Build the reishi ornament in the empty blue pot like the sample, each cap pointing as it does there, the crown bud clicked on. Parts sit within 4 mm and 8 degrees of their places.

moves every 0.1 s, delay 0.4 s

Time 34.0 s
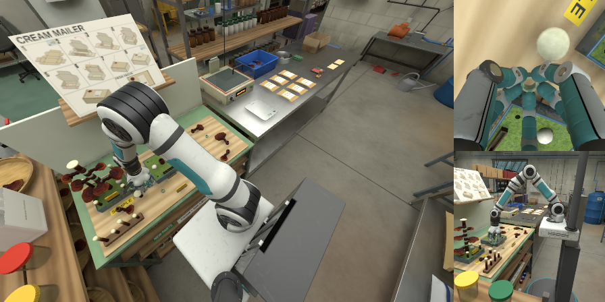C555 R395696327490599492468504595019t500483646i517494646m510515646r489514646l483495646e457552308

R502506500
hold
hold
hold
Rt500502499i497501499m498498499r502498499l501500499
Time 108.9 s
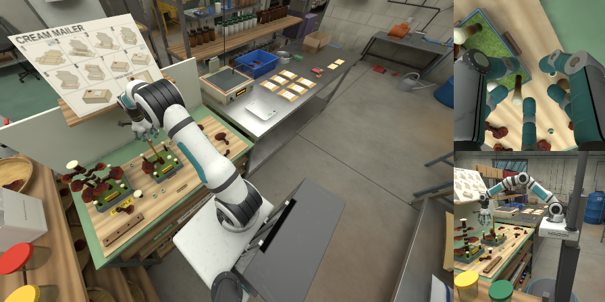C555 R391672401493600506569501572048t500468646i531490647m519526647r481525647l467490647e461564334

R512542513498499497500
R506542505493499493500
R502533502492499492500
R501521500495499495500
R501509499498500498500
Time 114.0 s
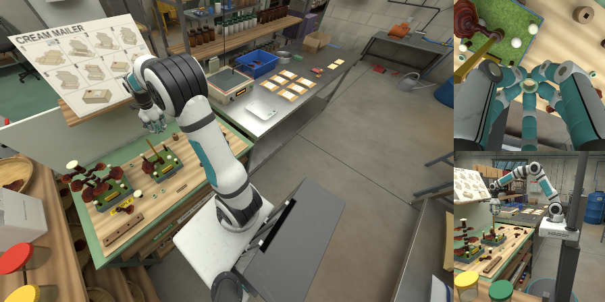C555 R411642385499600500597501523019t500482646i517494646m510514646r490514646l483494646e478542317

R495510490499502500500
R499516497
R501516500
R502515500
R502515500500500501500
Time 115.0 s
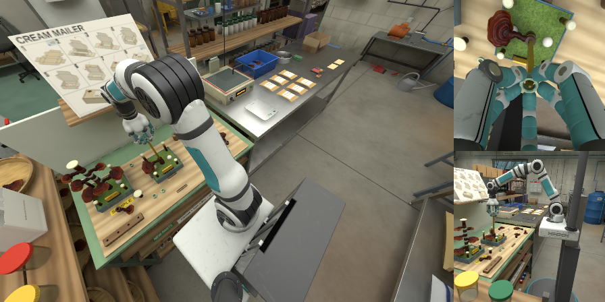C555 R402646371499600499599502510019t500482646i517494646m510514646r490514646l483494646e476542313

R505515503487500515500
R504515503488500515500
R504516502487500514500
R504517502487500514500i493502497m497496498
R504518502487500514500
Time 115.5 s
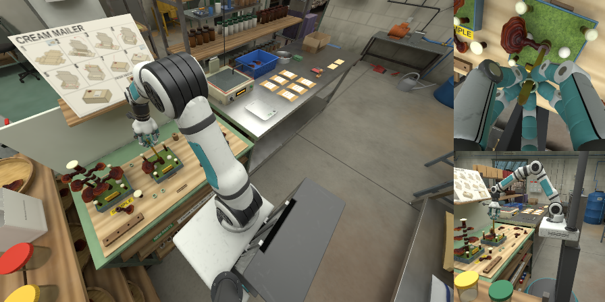C555 R403654371477595480597524507019t500482646i517494646m511514646r490514646l483494646e478543319

R503520501488499513500
R503522501489499511500i495503497m498498499r504496497l509505494
R502526500493500507500
R502531499t500509495i496503498l510505494
R501533498
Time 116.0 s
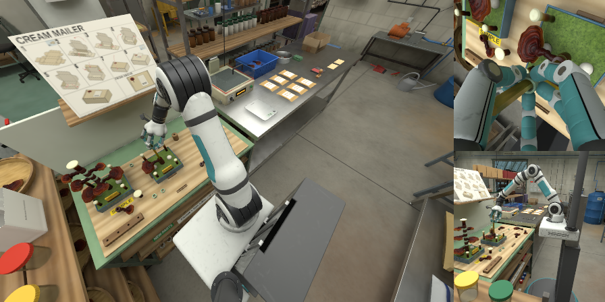C555 R403662372455580460587549499019t500480647i516493645m510513645r489513645l482493647e478550331

R501532499
R501527499
R501520499t500506497i497502499m499498500r503497499l508503496
R501512499t500502499i499501500m500499500r501499500l503501499
R502506499t500499500i501500500m501500500r500500499l499500500
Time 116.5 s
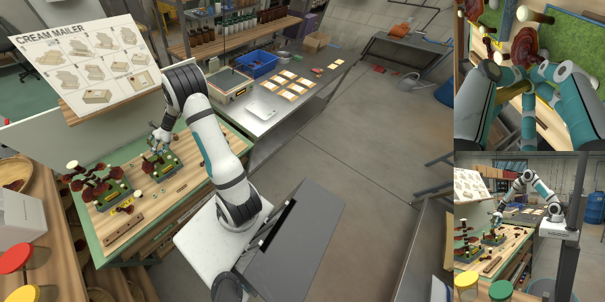C555 R404676372450574455584554496019t500481646i516493645m510513645r489513645l482493647e475558340

R501502499m500500499r500500499
Rt500499500i501500499m500501499r499500499
Rt500499500r499501500l499500500
R501499499t500497500i503499500m502503500r498503500l497499500
Rt500493500i507498501m504506501r496506501l494498500
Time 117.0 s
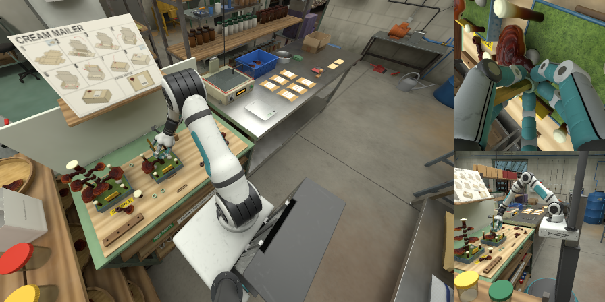C555 R404682372450574455584554496022t500480647i517493646m511514646r489515645l481493647e473562342

Rt500490500i511497501m507509501r494509501l491497500
Rt500490500i512497501m507510501r493510501l490497500
Rt500493500i509498501m506508501l492498500
hold
hold
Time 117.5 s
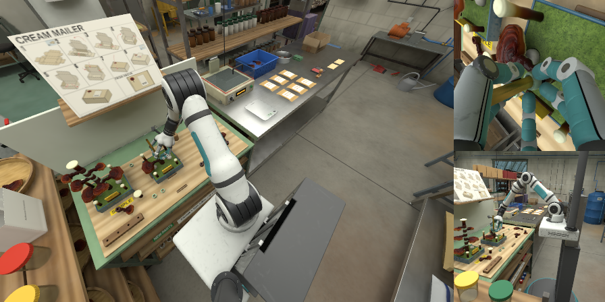C555 R404682372450574455584554496034t500473647i523492646m514519646r485520646l476492647e473561342

R503494501
R506489504t500499500i502500500m501501500r500501500l499500500
R509483507t500495500i505499500m503504500r498504500l496499500
R513480510500501500500t500492500i508497500m504507500r496507500l493498500
R521486514502504498500t500490500i510497500m506509500r494509500l490497500
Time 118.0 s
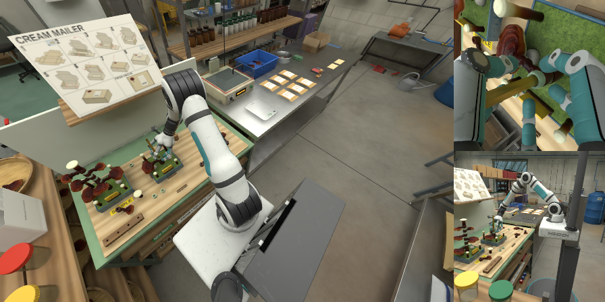C555 R404682372450574455584554496051t500466647i531490647m520527647r480527646l468489647e474561341

R529495518504507496500t500489500i511496500m507510500r493510500l489496500
R537503523505511493500t500489500i512496500m507510500r493510500l488496500
R543507526506514491500t500489500i512496500m507510500r493510500l488496500
R545510527506515490500t500491500i509497500m506508500r494508500l491497500
R545511527506516490500i506498500l494498500
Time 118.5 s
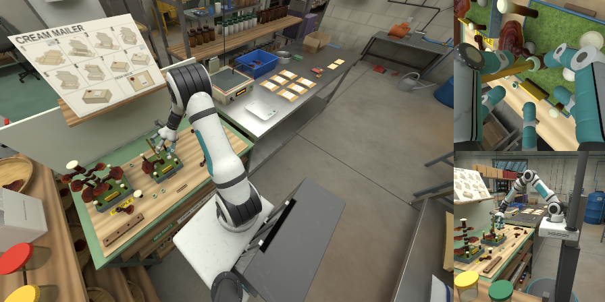C555 R413675379450577460585552493072t500455647i541487647m526536647r474535646l459487647e480556340

R544512527505516489500
R544513527505516489500
R544514527505516488500
R544513527504516488500
R543513527503516488500
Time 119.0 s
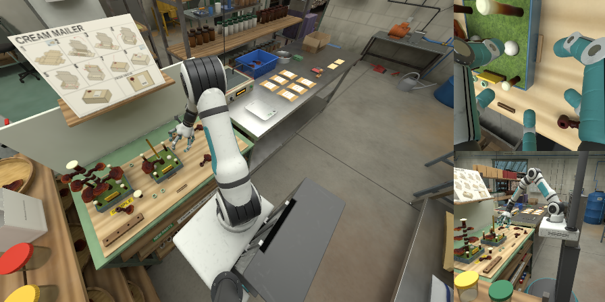C555 R436681394456588482588538473097t500443647i554483647m533546647r467546646l447483647e489552340

R544514527502516488500
R544515527501516488500
R543515528501515488500
R543515528500515487500
R542514528499516487500
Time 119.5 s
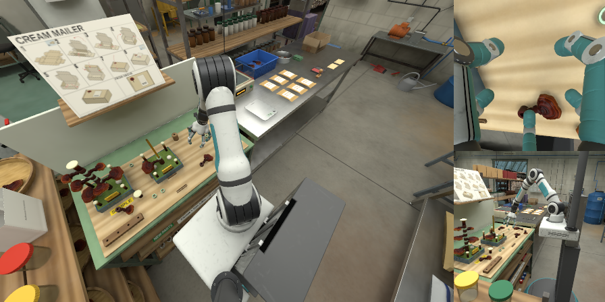C555 R461689409473596497583522448098t500443647i554482647m534546647r467546646l446482647e495554344

R539514525499515489500
R536512522499512491500
R526509516499507494500
R516505510500503497500
R507502504
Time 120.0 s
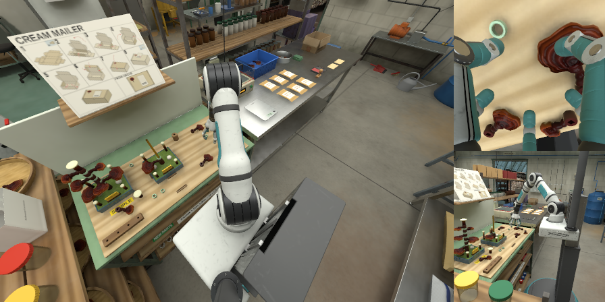C555 R484697424494600501568505426098t500443647i554482647m534546647r467546646l446482647e499562352

R503500500
hold
hold
hold
hold
